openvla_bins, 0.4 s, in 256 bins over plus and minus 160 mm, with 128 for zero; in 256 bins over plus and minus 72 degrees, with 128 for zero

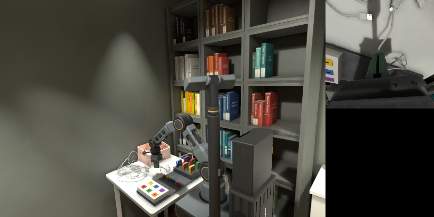R -46 437 1409, 6 98 18, 23 -19 95, 3. Base. Camera 762, -6 -98 -18

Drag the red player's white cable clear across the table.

156 111 159 132 187 139 6 128 128 128
